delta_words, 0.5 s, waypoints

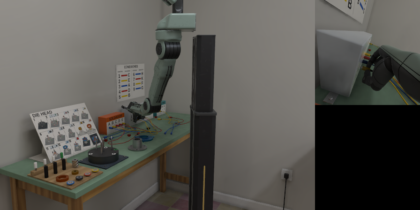R -167 545 2327, -13 87 47, 54 -34 77, 0, tips 22 42 128, 25 68 130, 8 54 76, -13 51 68. Base. Camera 586, 0 18 98, 100 0 0

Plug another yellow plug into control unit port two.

R left 4 away 2 tipaway 0t504526485i505475484m500500500r500501500 B500500500
